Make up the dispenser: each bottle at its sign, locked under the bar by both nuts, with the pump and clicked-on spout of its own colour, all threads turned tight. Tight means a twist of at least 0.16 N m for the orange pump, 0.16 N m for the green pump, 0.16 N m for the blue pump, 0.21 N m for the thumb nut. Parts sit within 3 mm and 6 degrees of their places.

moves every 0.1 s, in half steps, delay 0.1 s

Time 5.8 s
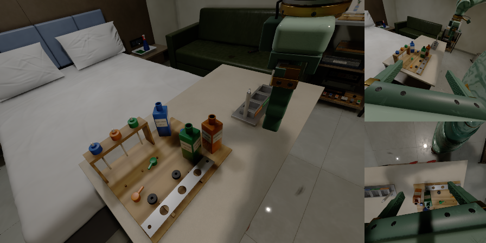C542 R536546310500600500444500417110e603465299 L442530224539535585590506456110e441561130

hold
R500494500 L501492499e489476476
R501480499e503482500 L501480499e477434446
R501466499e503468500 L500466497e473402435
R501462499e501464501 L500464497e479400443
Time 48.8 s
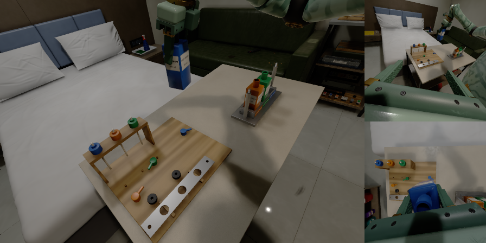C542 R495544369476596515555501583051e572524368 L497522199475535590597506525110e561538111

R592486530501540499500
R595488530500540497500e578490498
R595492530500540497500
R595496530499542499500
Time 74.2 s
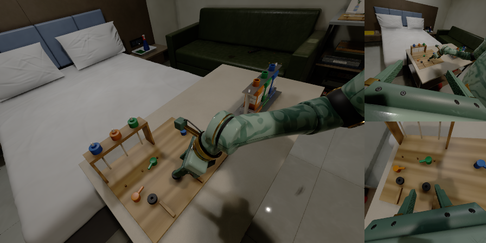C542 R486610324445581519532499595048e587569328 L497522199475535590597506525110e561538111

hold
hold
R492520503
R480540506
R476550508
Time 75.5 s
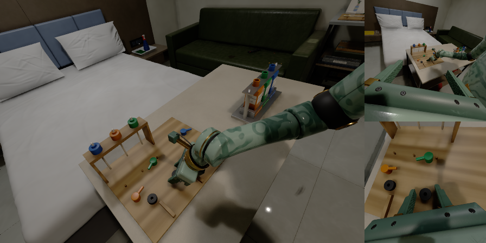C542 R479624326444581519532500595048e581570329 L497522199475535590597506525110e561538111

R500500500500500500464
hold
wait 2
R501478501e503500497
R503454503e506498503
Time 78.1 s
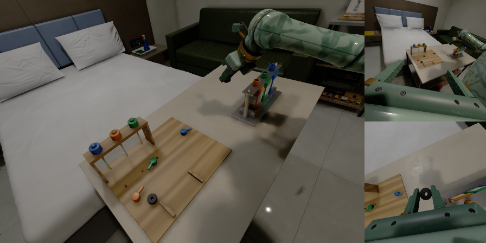C542 R534578395467581548582500557029e616549338 L497522199475535590597506525110e561538111

R595490560501524499500e530486482
R597492557501524499500e529486480
R598494553501524499500e529488480
R603496548500524500500e527490479
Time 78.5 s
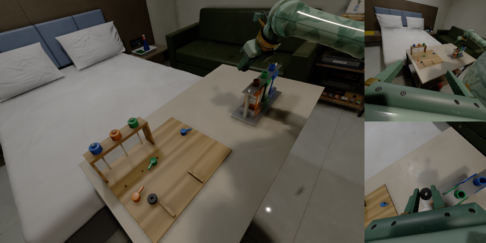C542 R554576408475581553591500542029e623546334 L497522199475535590597506525110e561538111

R604500544500522500500e522496476
R605502542501522499500e506514473
R605506539501520499500e502518474
R603508535500516500500e509504481
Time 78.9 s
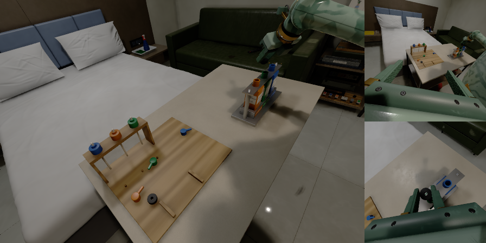C542 R578576418485581556597500525029e627546328 L497522199475535590597506525110e561538111

R596512531500510500500e515494487
R583516528501506499500e512494490
R555526520
R524534509
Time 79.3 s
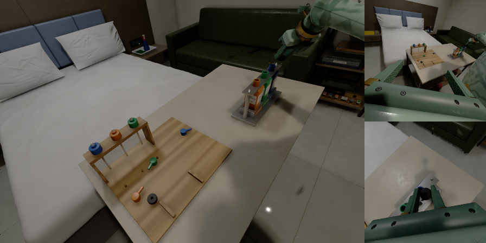C542 R596579424489581557598500519029e629545327 L497522199475535590597506525110e561538111

R506526503
hold
hold
hold
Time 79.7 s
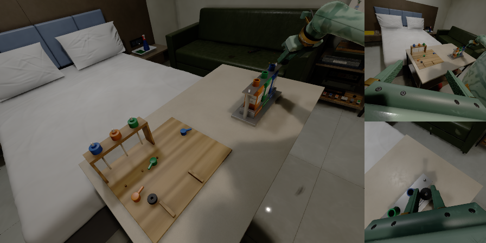C542 R599584425489581557598500519029e628547326 L497522199475535590597506525110e561538111

hold
R498500514
R494502530
R493504537
R493504537
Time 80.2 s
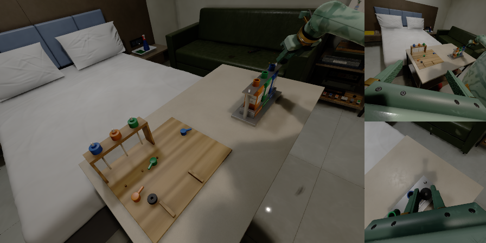C542 R598584429489581557598500519029e626546330 L497522199475535590597506525110e561538111

R494502533
R495500526e481502521
R496504516e484506512
R499508510e490504507
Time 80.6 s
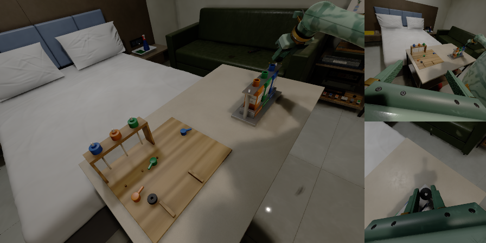C542 R597585435489581557598500519029e624545334 L497522199475535590597506525110e561538111

hold
hold
R500498500
hold
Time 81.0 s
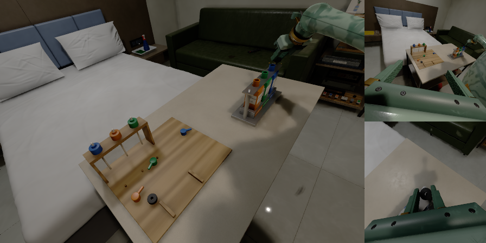C542 R597586436489581557598500519029e622546335 L497522199475535590597506525110e561538111

R500500500
R500504500
R501506499
R500508500
R500508500
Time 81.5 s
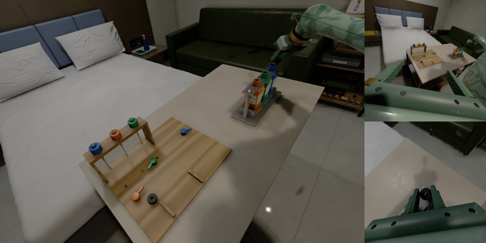C542 R597587436489581557598500519029e622546335 L497522199475535590597506525110e561538111

R500508500
R500510500
hold
hold
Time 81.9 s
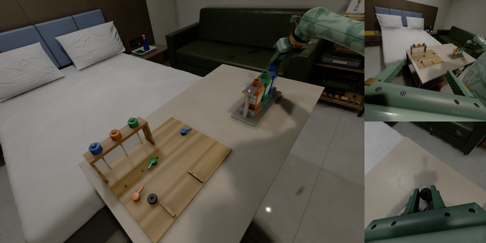C542 R597588436489581557598500519029e622546335 L497522199475535590597506525110e561538111

R500500500
hold
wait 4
R500500500500500500514
hold
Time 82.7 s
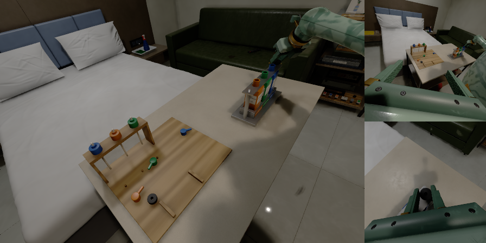C542 R597588436489581557598500519029e622547335 L497522199475535590597506525110e561538111

hold
hold
R500500500494500497500
R500502500481500497500
R501504499472500496500
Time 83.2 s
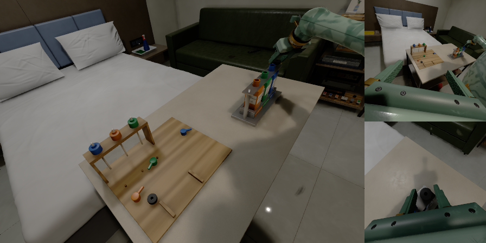C542 R597589436490582556598499519042e622546336 L497522199475535590597506525110e561538111

R500502497466500493500
R500502494464500492500
R500502494464500492500
R503502494466500493500
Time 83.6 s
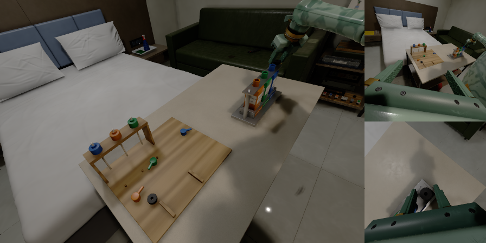C542 R597589436494593536598500519042e619538346 L497522199475535590597506525110e561538111

R503500494466500493500
R501500496466500493500
R500500497466500493500
R500498497474500495500
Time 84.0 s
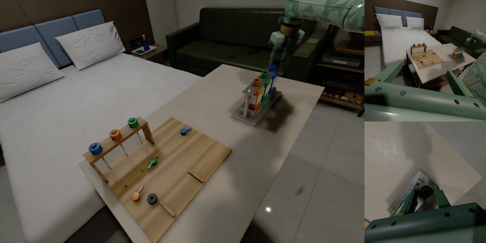C542 R597590434499600509598500519042e606528360 L497522199475535590597506525110e561538111

hold
hold
hold
hold
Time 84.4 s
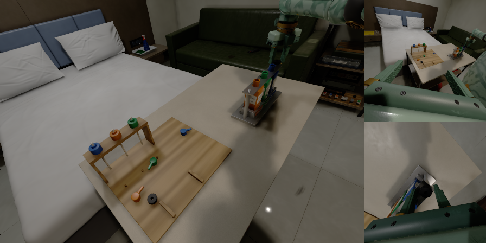C542 R597589434500600500598500519042e602526362 L497522199475535590597506525110e561538111

R501502499
R501504499499500499460
R503504500499500499460
R503500500500500500471
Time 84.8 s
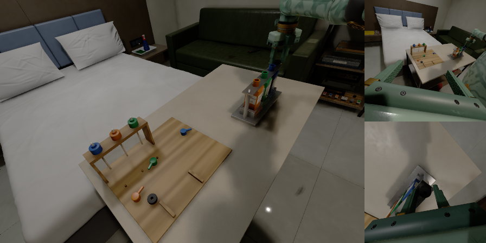C542 R597590434500600500598500519029e602526362 L497522199475535590597506525110e561538111

hold
R501502501500508500500
R501502501500548500500
R501502501500590500500
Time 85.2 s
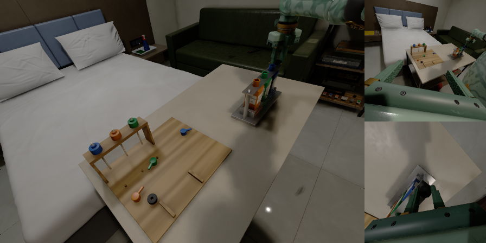C542 R597590434500600500599500514029e601526362 L497522199475535590597506525110e561538111

R501502501500610500500
R501502501500616500500
R501502501501616501500
R501502501501616501500
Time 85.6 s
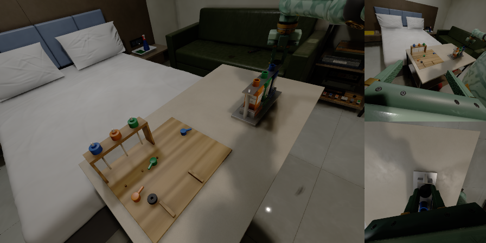C542 R597590434500600500585499448029e601526362 L497522199475535590597506525110e561538111

R501502501501616501500
R501502501501616501500
R501502501501616501500
R501502501501616501500
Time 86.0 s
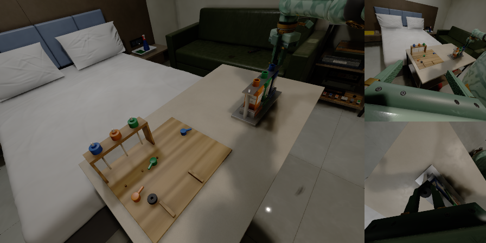C542 R597590434500600500508500400029e602526362 L497522199475535590597506525110e561538111

R501502501501616501500
R501502501501618501500
R501502501501618501500
R501502501500616500500
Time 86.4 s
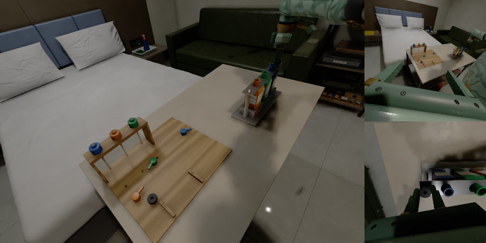C542 R597590434500600500431500428029e602526362 L497522199475535590597506525110e561538111

R501502501500616500500
R501502501501616501500
R501502501501616501500
R501502501500616500500
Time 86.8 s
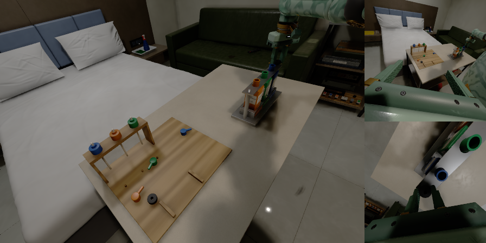C542 R597590434500600500400500492028e602525362 L497522199475535590597506525110e561538111

R501502501501616501500
R501502501501616501500
R501502501501616501500
R501502501501616501500
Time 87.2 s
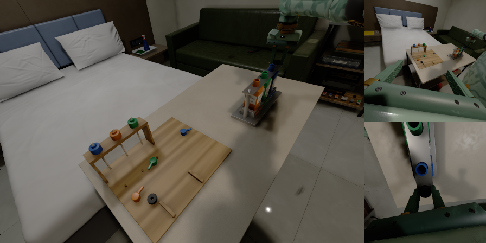C542 R597590434500600500435501576028e602525363 L497522199475535590597506525110e561538111

R501502501501616501500
R501502501501612501500
R501502501501592501500
R501502501501566501511e500508497
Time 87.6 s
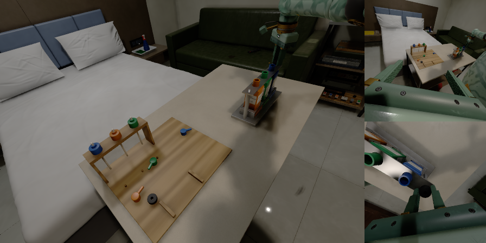C542 R597590434500600500502500600028e602525363 L497522199475535590597506525110e561538111

R501502501500536500500
R500500500500506500500
R500498500501456499500
R500498500501414499500
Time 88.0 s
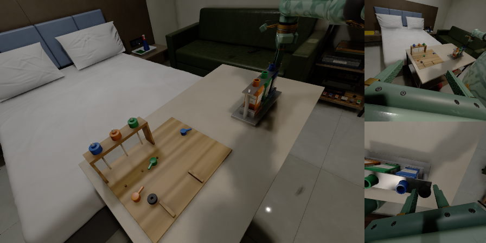C542 R598590434500600500528500596039e602526362 L497522199475535590597506525110e561538111

R500500500500394500500
R500500500500390500500
R500500500500388500500
R501500499500388500500
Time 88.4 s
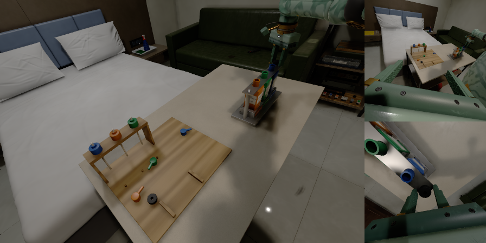C542 R598591434500600500454500589039e602526362 L497522199475535590597506525110e561538111

R500498500499388499500
R500498500499390499500
R500500500500390500500
R501500499500390500500
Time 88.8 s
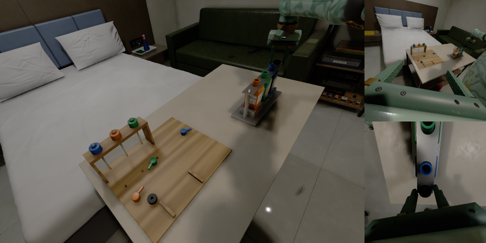C542 R597590434500600500407500537039e602526362 L497522199475535590597506525110e561538111

R501500499500388500500
R500498500501388499500
R500500500501390499500
R500500500499390499500
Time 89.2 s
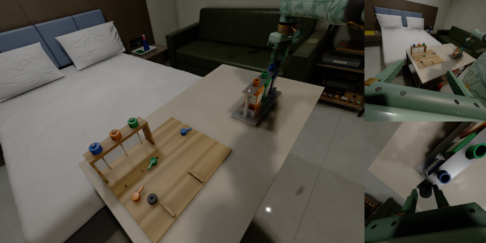C542 R598590434500600501413500450039e602527362 L497522199475535590597506525110e561538111

R500500500499390499500
R499498501500388500500
R500500500500388500500
R500498500500390500500
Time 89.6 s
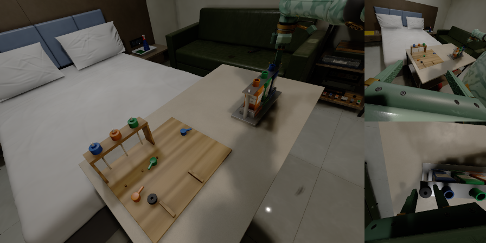C542 R598591434500600500466500406039e602526362 L497522199475535590597506525110e561538111

R501500499501390499500
R500500500501388499500
R500500500499388499500
R500498500499390499500
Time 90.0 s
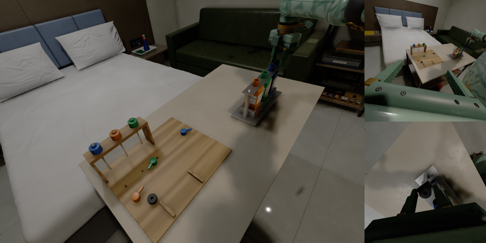C542 R598591434500600500553500415039e601527362 L497522199475535590597506525110e561538111

R500498500500390500500
R503500500500390500500
R503500500500388500500
R500500500501396499500
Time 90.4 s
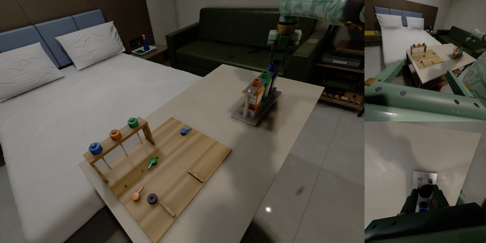C542 R598590434500600500595500469039e601527362 L497522199475535590597506525110e561538111

R500500500500434500500
R500500500500474500500
R500498500
hold
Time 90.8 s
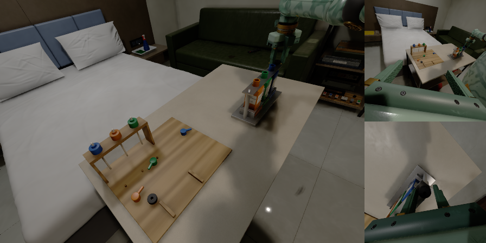C542 R597591434500600500598500519039e602527362 L497522199475535590597506525110e561538111

hold
R500500500500502500461
hold
R500500500500500500500
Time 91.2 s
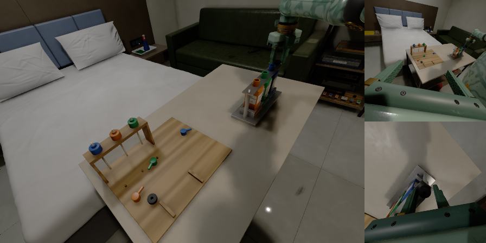C542 R598590434500600500598500519031e602527362 L497522199475535590597506525110e561538111

hold
R503498500500508500500
R503500500500546500500
R501500501500588500500
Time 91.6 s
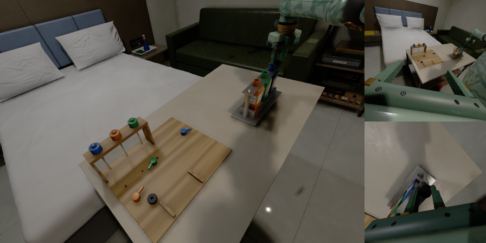C542 R597591434500600500599500513029e602527362 L497522199475535590597506525110e561538111

R500500500500612500500
R500500500500616500500
R503500500500616500500
R503500500501616501500
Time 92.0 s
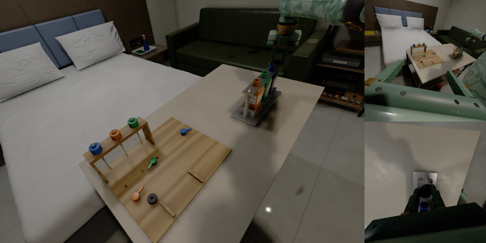C542 R597591434501600500579499439029e601527362 L497522199475535590597506525110e561538111

R501500501501616501500
R501500501501616501500
R500500500501616501500
R500500500501616501500
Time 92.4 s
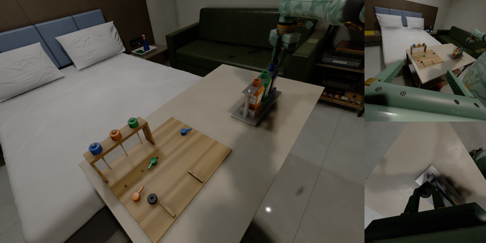C542 R598591434501600500518499402029e601527362 L497522199475535590597506525110e561538111

R501500501501616501500
R501500501501616501500
R501500501501616501500
R501500501501616501500
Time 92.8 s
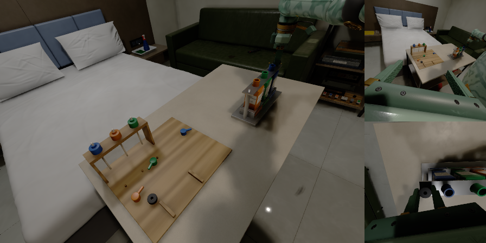C542 R597591434500600499431500428029e601526362 L497522199475535590597506525110e561538111

R501500501503616500500
R501500501503616500500
R501500501501616501500
R501500501500616500500
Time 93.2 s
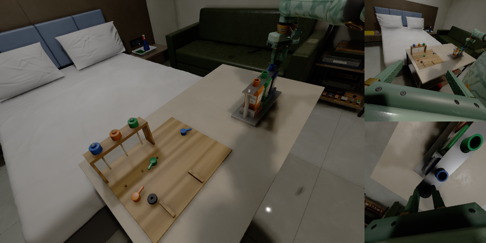C542 R597591434500600500400500503029e602526362 L497522199475535590597506525110e561538111

R501500501500616500500
R501500501501616501500
R501500501500616500500
R501500501500614500500
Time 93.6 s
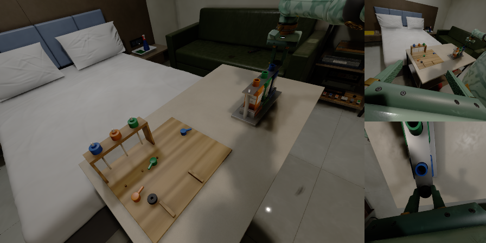C542 R597591434500600500435501576029e601526362 L497522199475535590597506525110e561538111

R501500501501614501500
R501500501501612501500
R501500501500592500500
R503500500501566499510
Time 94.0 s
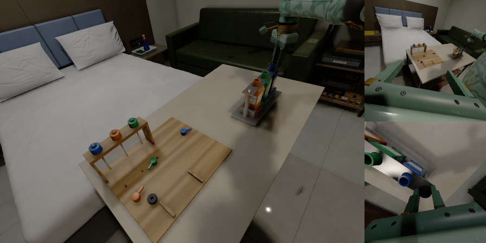C542 R597591434500600499501501600029e601526362 L497522199475535590597506525110e561538111

R503500500503536500500
hold
R500498500500502500500
R499498501500492500500
